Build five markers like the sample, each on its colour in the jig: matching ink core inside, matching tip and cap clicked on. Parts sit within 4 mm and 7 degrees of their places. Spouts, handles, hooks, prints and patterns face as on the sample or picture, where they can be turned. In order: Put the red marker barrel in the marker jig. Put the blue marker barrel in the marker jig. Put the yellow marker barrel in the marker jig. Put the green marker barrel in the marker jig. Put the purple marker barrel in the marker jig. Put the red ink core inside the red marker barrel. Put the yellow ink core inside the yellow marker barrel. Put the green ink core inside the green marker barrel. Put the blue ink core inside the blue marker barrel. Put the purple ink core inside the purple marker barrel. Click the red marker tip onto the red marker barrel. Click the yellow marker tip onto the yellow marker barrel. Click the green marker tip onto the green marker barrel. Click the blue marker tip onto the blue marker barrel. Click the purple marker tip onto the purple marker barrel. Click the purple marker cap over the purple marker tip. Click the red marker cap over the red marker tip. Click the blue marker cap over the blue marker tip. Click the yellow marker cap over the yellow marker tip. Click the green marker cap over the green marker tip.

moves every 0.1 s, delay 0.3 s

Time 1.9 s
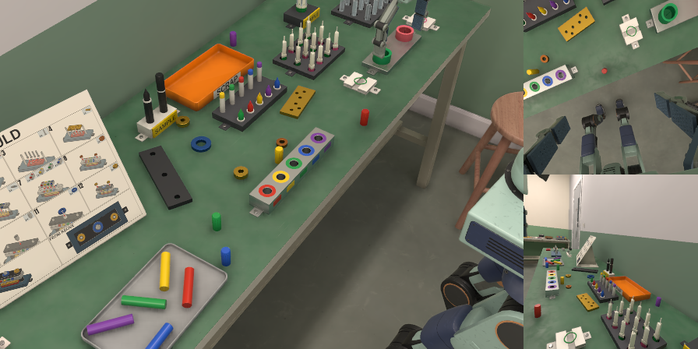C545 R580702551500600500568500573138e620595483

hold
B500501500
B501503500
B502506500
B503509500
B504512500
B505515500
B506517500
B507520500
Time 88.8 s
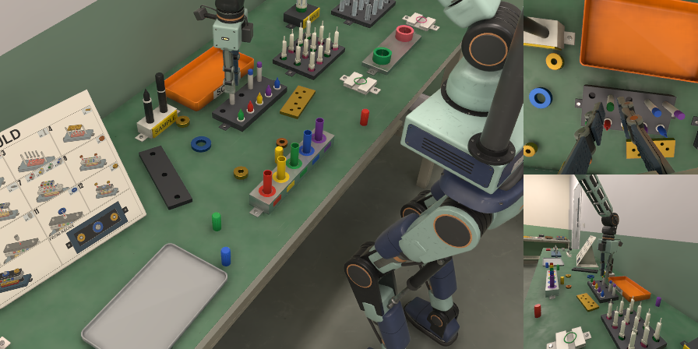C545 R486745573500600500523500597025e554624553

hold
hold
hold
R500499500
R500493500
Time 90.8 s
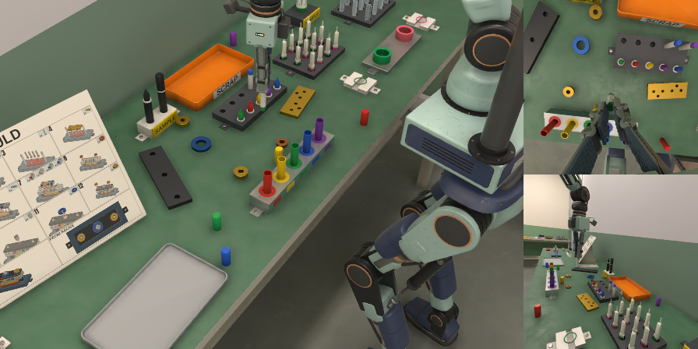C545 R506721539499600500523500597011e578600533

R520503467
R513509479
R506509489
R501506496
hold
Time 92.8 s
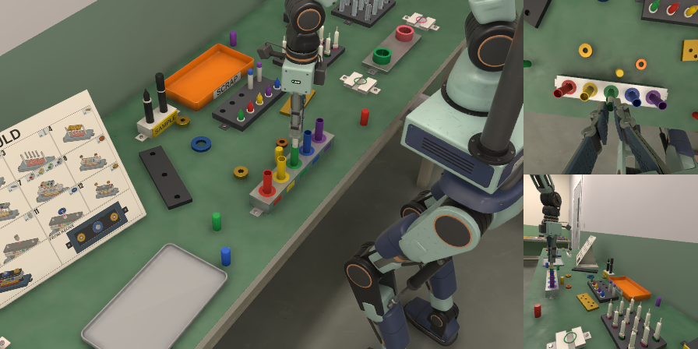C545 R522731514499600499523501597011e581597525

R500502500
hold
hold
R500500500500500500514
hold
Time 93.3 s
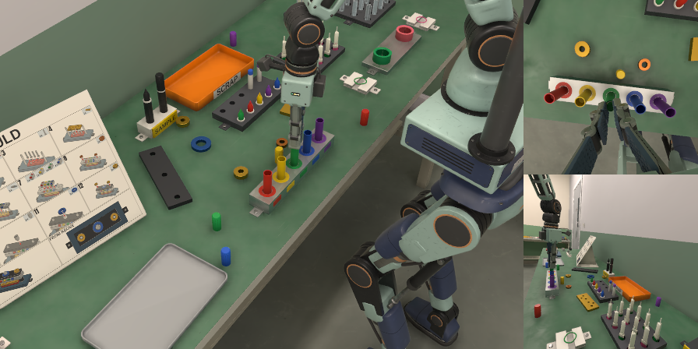C545 R522739514499600499523501597011e576600525

hold
hold
hold
hold
R500496500
R500490500
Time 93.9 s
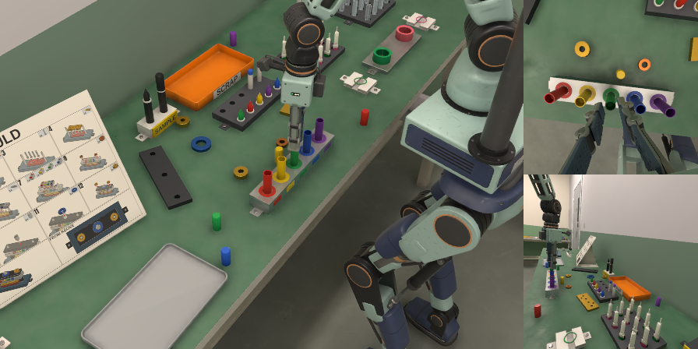C545 R522739514499600499523501597025e576600525

R498483505
R496478513
R492481526
R487488541
R484497550
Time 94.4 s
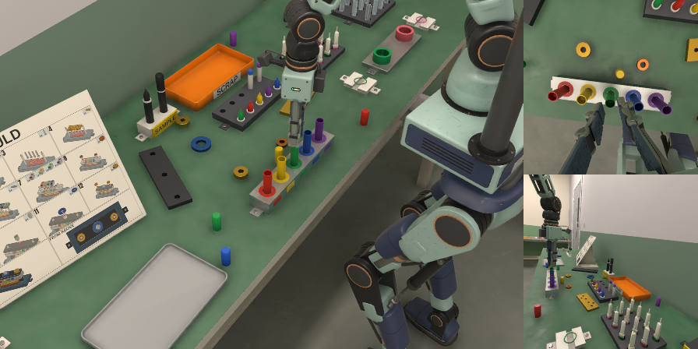C545 R522736514499600499523501597025e579598525

R484501552
R483503553501500500500
R483503553
R483503553
R483503553501500500500
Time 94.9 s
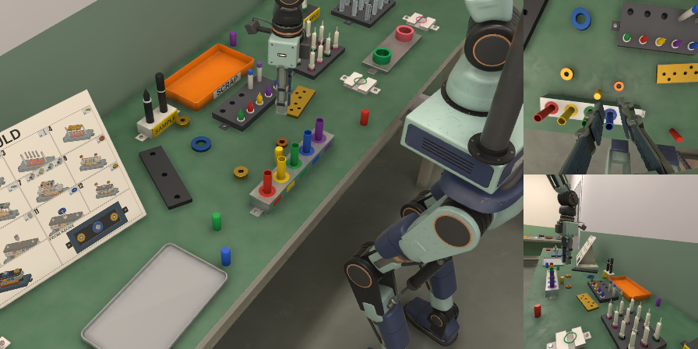C545 R515729536499600498523502597025e579599533

R483504553
R483504553
R484505552
R484507550
R487511541
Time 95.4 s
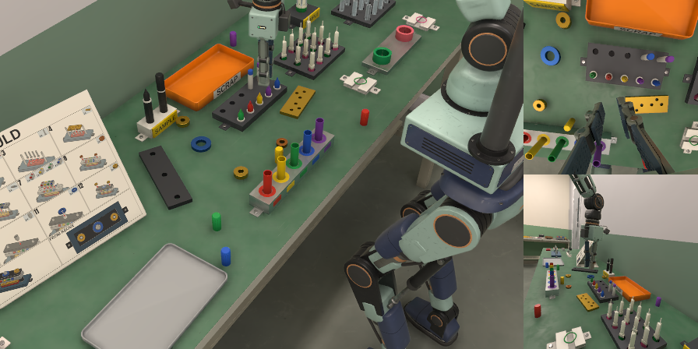C545 R505731565500600499523501597025e571606546

R491517528
R495522514
R498524505
R500520500501500500500
R500512499
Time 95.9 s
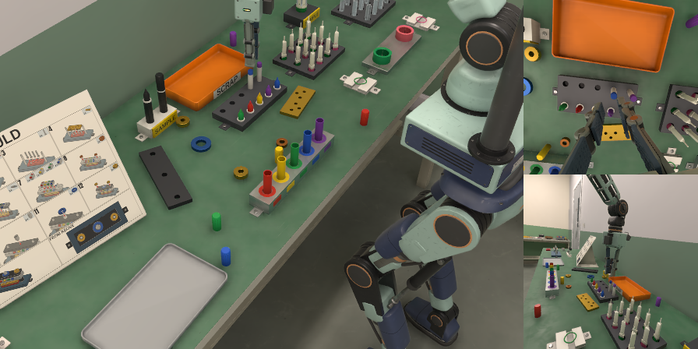C545 R498736588500600499523501597025e564617558

R500506499
hold
hold
hold
hold
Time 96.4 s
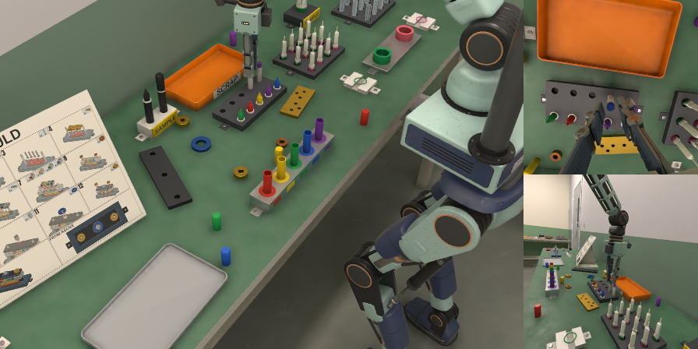C545 R497745590500600500523500597025e560622560

R500500500500500500475
hold
hold
hold
hold
hold
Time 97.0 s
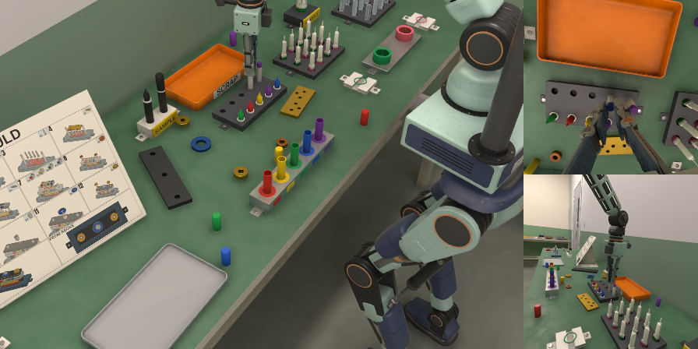C545 R497745590500600500523500597012e560622560

R500499500
R500494500
R500487500
R500477499
R501470498
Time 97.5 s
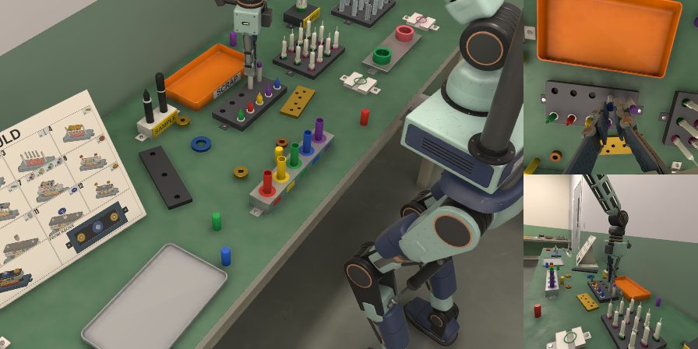C545 R497745590500600500523500597011e560621560

R504469492
R508472484
R514478472
R519484461
R521488456
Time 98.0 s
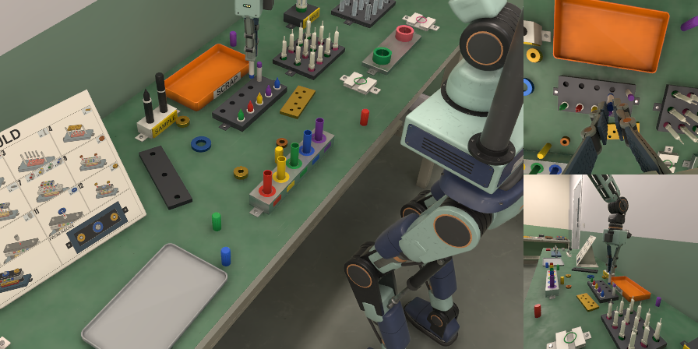C545 R498733588500600500523500597011e565615557

R522491454
R522493454
R522493454
R522492454
R522492455
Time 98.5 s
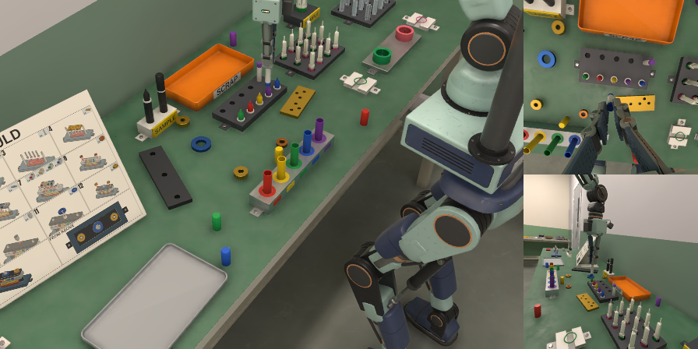C545 R508724568499600501523499597011e576603545

R523492454
R522493454
R521496456
R519499460
R515504470
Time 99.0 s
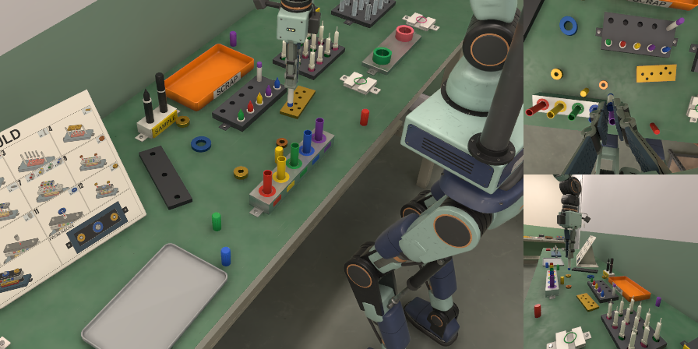C545 R522719540499600501523500597011e589595532

R509508482
R503509492
R501506497
hold
hold
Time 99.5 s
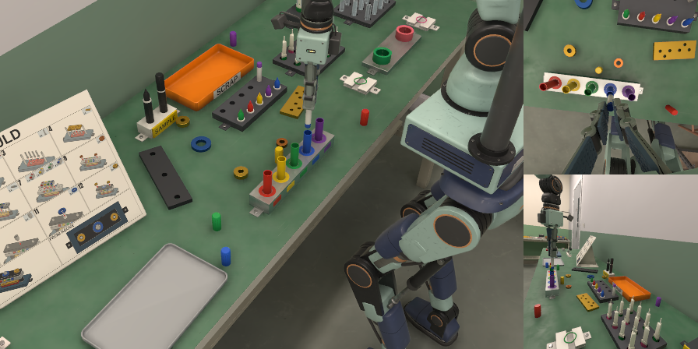C545 R530721524500600500523500597011e596592526

hold
R500502501
R500504501
R500507501
R500508501
R499509500
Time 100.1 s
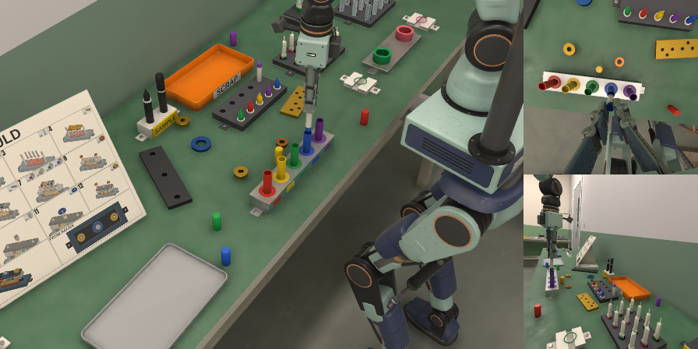C545 R530722524500600500523500597011e594592526

R499511500
R500517500
R500522500
R501524500
R501522500
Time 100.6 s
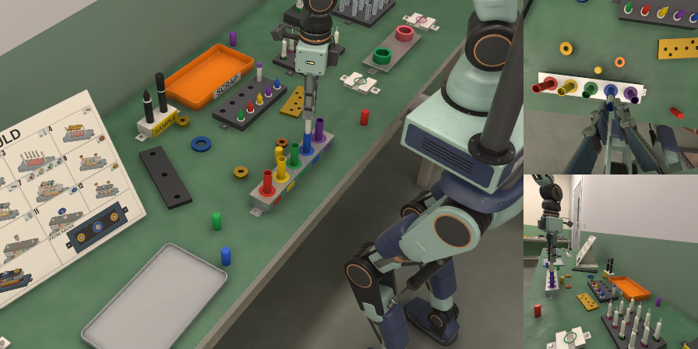C545 R530728524500600500523500597011e591594527

R500515500
R499507500
R500502500
hold
hold
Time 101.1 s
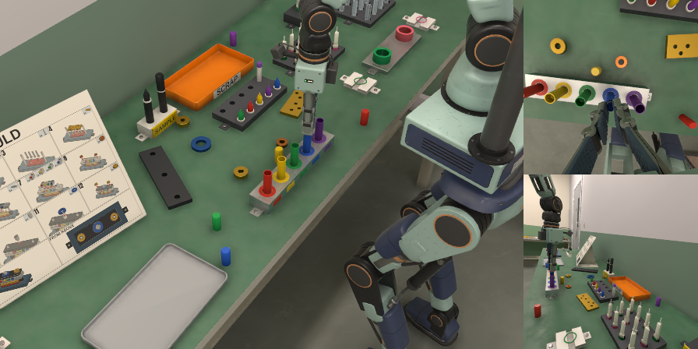C545 R530738524500600500523500597011e582597529

R500500500500500500514
hold
hold
hold
R500499500
R500493500
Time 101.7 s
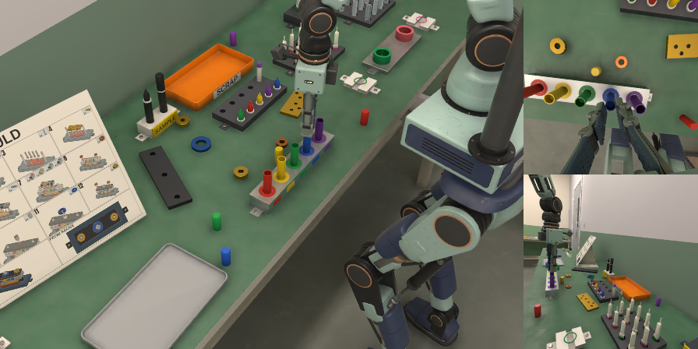C545 R530739524500600500523500597018e581597529

R499487502
R497481509
R494479518
R489484532
R484492544
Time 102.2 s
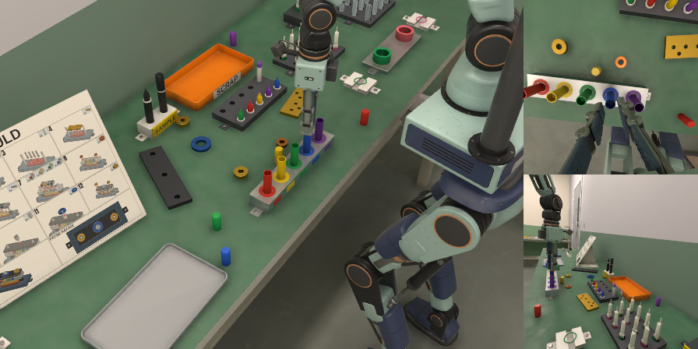C545 R530736525500600500523500597025e584596529

R482499550
R482502552
R482503552501500500500
R481503551
R481503552
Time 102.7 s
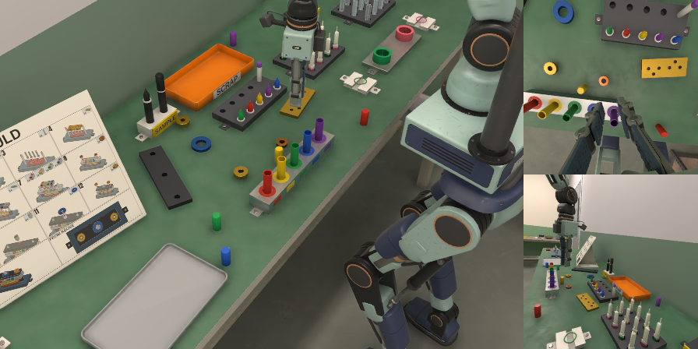C545 R523729543500600500523500597025e584597535

R482504552
R482504553
R482504552
R482506550
R484509545
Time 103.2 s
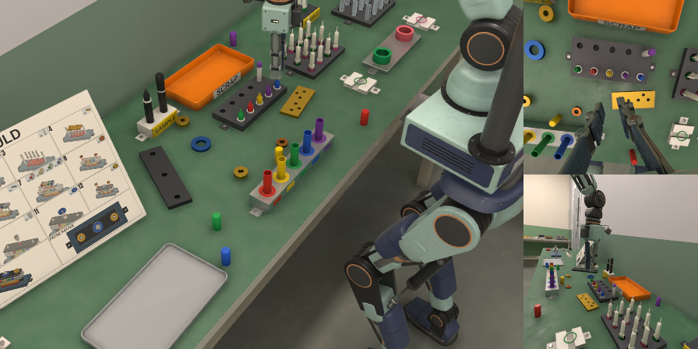C545 R513731571501600500523500597025e575604548

R488515532
R493520519
R497523508
R499523502
R500516500
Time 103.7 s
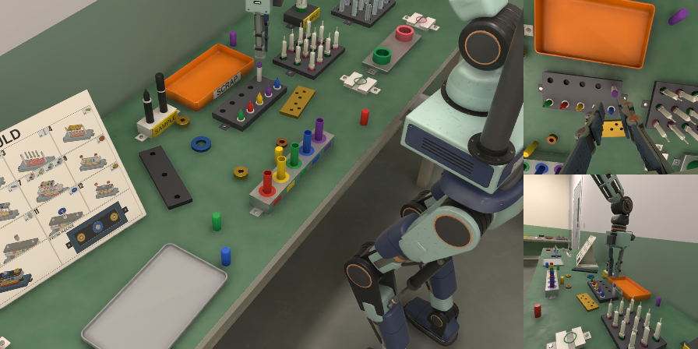C545 R504735596501600500523500597025e567616561

R500508500
hold
hold
hold
R500500499500500500496
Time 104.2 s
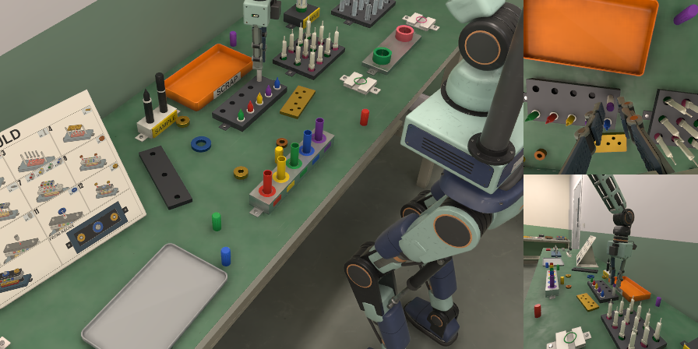C545 R503745598500600500523500597025e564621564

R500501499500500500475
hold
hold
hold
hold
